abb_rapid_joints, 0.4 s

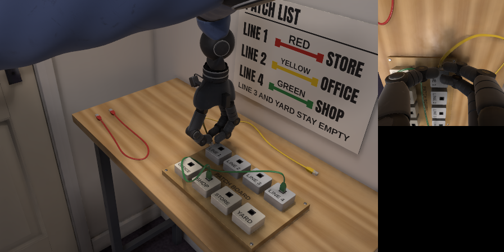R joints -20 109 2 106 -67 12 154, 565 -708 51, 0 0 -100, 74 -67 -1, 2, tips 0 -14 159, 15 12 160, -15 8 159. Torso joints 655. Base. Camera -202 -790 605, 82 15 -55, 19 -98 1
MoveAbsJ [-19.8,108.9,1.6,106.1,-66.9,11.7,154.5], vmax, fine, tool0;
g_MoveTo 2.2;
Set_thumb [0.0,-14.5,158.7];
Set_index [15.2,12.4,159.9];
Set_middle [-15.2,8.1,158.6];
Set_torso [654.7];
Set_base [0.0,0.0,0.0];

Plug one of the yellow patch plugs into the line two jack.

MoveAbsJ [-18.5,108.6,0.7,106.0,-67.5,11.8,153.9], vmax, fine, tool0;
g_MoveTo 0.0;
Set_thumb [0.0,-9.2,155.4];
Set_index [15.2,4.9,156.0];
Set_middle [-15.2,7.8,158.4];
